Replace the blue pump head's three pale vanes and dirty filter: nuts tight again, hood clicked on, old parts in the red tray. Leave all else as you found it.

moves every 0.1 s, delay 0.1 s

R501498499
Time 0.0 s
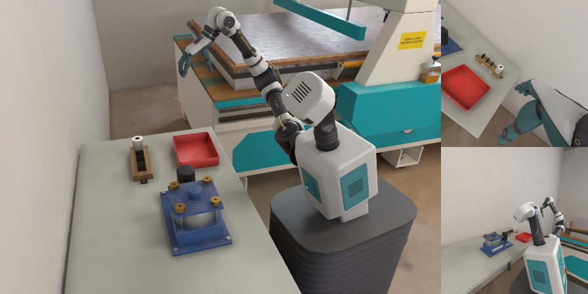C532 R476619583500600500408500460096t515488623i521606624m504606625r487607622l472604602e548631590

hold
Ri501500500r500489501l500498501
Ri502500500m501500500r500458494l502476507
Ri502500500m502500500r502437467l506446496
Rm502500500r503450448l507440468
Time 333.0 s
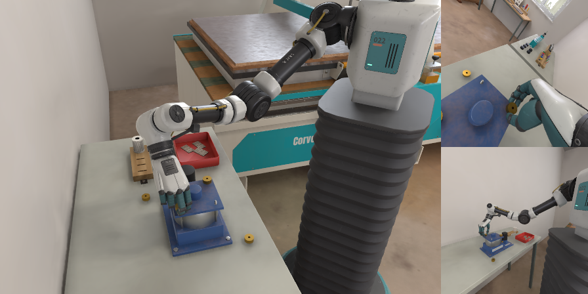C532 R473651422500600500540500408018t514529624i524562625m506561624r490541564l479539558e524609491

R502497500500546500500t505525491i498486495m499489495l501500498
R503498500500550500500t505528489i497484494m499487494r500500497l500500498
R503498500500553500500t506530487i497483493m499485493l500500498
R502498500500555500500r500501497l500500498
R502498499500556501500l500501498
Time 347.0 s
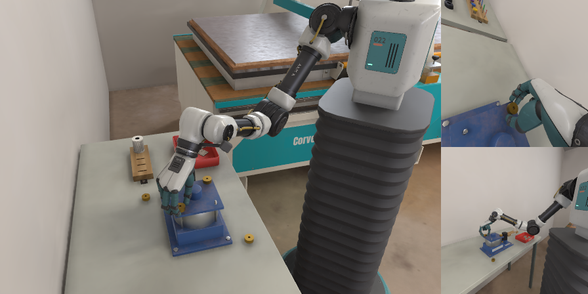C532 R474652422499600501456500410029t515525624i524569625m506569626r490541565l479539559e537625498

R501497500500452499500t500509501i500495500m500494500
R501497501499457499500
R501498501499460499500t500499500i500495500m500494500
R502498500500472500500t499505499i499499500m500498500
R503497500500488500500t501518495i499493498m500493497r500500499l500500499
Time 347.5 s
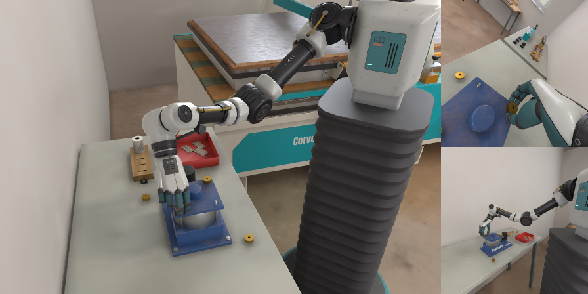C532 R473652422500600500540500408022t516528625i524565626m506564626r490541565l479539559e524609491

R502498501500509500500t502529490i498489496m500490495r500500497l500500497
R502498501500527500500t503530489i498488496m499489495l501500497
R503497500500538500500t504532487i498487495m499488494r500500497
R503497500500545500500t505534485i498485494m499485493r500500497l501501498
R502498499500549500500t506534485l500500498
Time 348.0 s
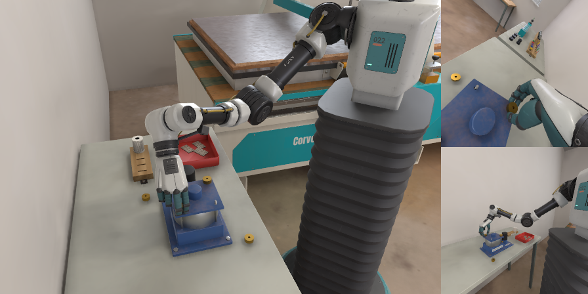C532 R473652422500600500518500402017t514530625i524563625m506562625r490541562l479539556e527615496

R502497499500552500500r500500497l500500498
R502497499500554500500t507533486l500500498
R502497499500557501500t508531487i497486495m500486493r500501497l500501498
R502497499500558501500t508530488l500501498
R502497499500557501500t508529489i497487496m499487494
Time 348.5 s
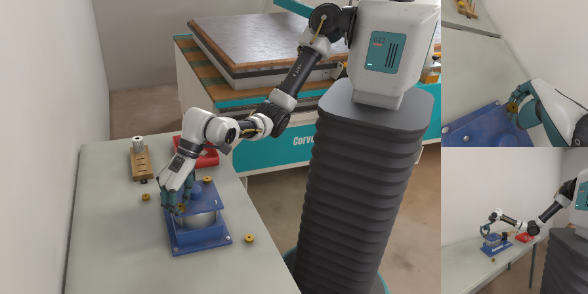C532 R473652422501600500429501429017t513531624i525563625m506562625r491541558l479540553e543627495

R502497499500557501500t508528489r499501499l500501499
R502497499500557501500t507527489i497487496r499501499l500501499
R502497499501557500500m500488494
R502497499501551500500t508527489m500487494r500501499l500501499
R501497500501545501500t509529488i498485494m500486493
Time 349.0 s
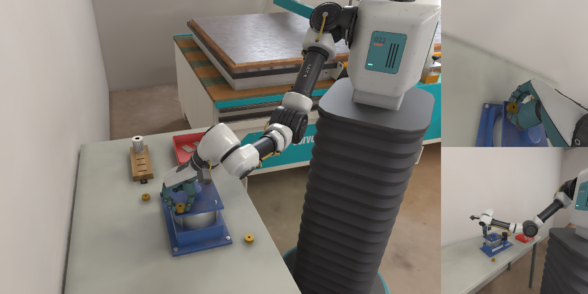C532 R474652422501600500406501534017t513531624i524564625m506563625r490542556l478541551e549616472

R501497500500540501500t509525490i498487495m499487494
R502497501500526500500t504511497i499495499m500494498
R502497501500509500500t502499500i499502500m499500500r500499500
R502497501500489500500t503497500i499504500m500502500
R502497501500472500500t503496500i500505500m500504500
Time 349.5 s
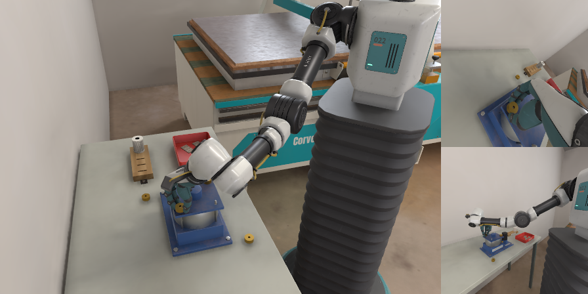C532 R473652422500600500431500572019t510530624i524563625m506565625r490543556l478542551e546605464

R502497501500463500500t503494500i500506500m500505499r500499502l501498502
R501498501500459501500t502496501m500504500r500499506l500499503
R501499500500456501500t502498500i500500501m500501500r500499505l501498506
R502499500500456500500t502502500i500500501r500499508l501498507
R501498501500456500500t501506500i500490500m500490500
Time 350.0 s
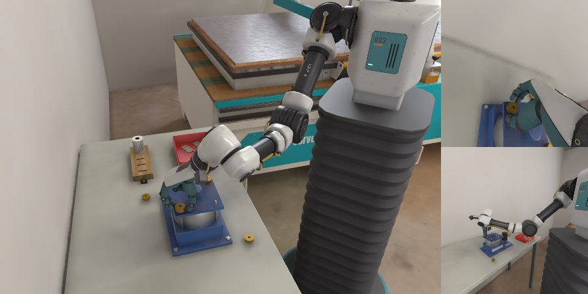C532 R474652422500600500401500513031t514524624i524570625m506570625r490541561l478540554e551622478

R501498501500456500500i500493499m500495500l500500503
R502498501500467500500t500504500i500493499m500495500
R502498500500485500500t500506498i499496499m500497499
R502498499500508500500t501518494i498490497m500492496r500500497l500500498
R502498499500529500500t502523492i498488496m500489495l501500497
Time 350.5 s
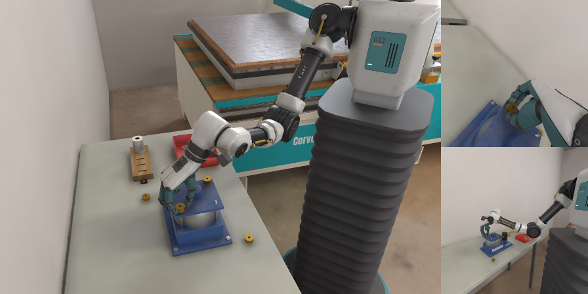C532 R473652422500600500412500452020t515529625i524564626m506564626r490540566l479539560e547627490

R502498500500541500500t503524491i498488496r500500497
R502498500500545500500t506526490i498487496m499487495r500500497l501501497
R502497501500546501500t509529488i497486495m499485493r500500497
R501497501501546501500t513529488i497486495m499483492r500500497l500500498
R502497502501543500500t516529488r500500497l500500498
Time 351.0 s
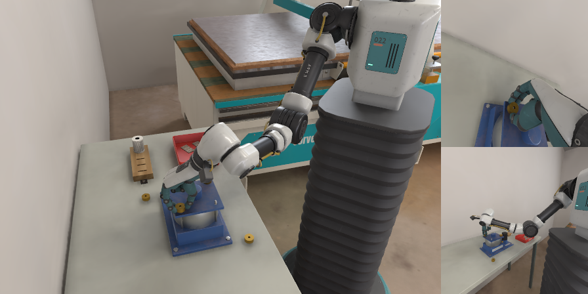C532 R474652422500600499402500519016t506532623i524561625m506565625r490540561l479540555e551621477

R502497502500541500500m499482492l500500498
R503497502500535500500t519529488r500501497l500501498
R503497502501520500500
Rt521528488l500501498
R503497501500502499500t522528489i497489496m497483492r499501499
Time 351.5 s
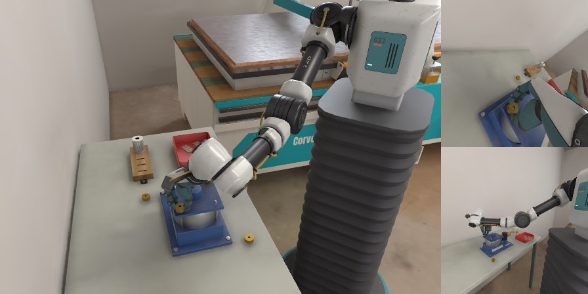C532 R473652422499600500431500573015t505533622i524560625m508565625r491541557l479541552e546605464

Rt523527489l500501499
R503497501
Rt522525490i496486495m501488495r500502499
Rm501490496
Rt514516495i497490497m500494498r500501500
R501497500500502500500t503504499i499497499m499498499r500499500
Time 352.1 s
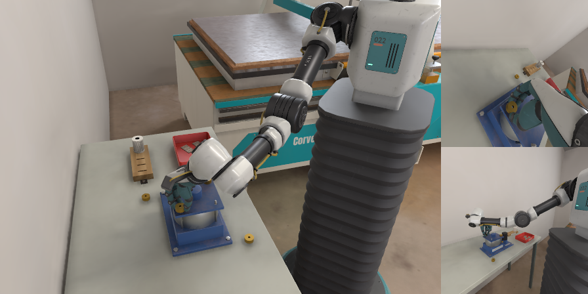C532 R474652422500600500431500573014t509533623i525563625m505561624r490543556l478542551e546605464

Rt499499500i500501500m499501500
Rt500497500i500503500m500503500r500499500
Rt502493500i500506500m500506500r500499501l500499501
R501498501t506491501i499507500m501508500r500498503l500498504
Rt506494501i498505499m502507500r500499506l500499503
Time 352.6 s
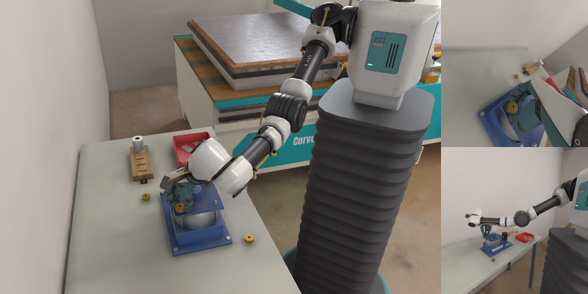C532 R474652422500600500433500574022t508529623i526567626m504565625r490541556l478542551e545604463

Rt505498501i498501500m502502501l501499505
Rr500500503l501499504
Rr500500502l501499504
R501499501t501500500r500500502l500500502
Rr500500502l500500502
